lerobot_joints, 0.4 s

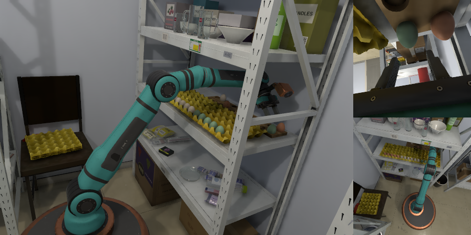R joints 76 29 63 -45 86 91, 121 -904 988, -68 -19 -71, 27 -96 0, 53. Base. Camera -827 -140 1410, 89 -24 -39, -22 -97 10
{"j1.pos": 76.2, "j2.pos": 29.5, "j3.pos": 63.5, "j4.pos": -45.0, "j5.pos": 86.3, "j6.pos": 91.1, "grip.pos": 48, "forward.pos": 0.0, "left.pos": 0.0, "turn_left.pos": 0.0}

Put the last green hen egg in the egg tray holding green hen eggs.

{"j1.pos": 76.2, "j2.pos": 29.4, "j3.pos": 64.7, "j4.pos": -45.2, "j5.pos": 85.4, "j6.pos": 91.9, "grip.pos": 48, "forward.pos": -0.2, "left.pos": 0.0, "turn_left.pos": 0.0}
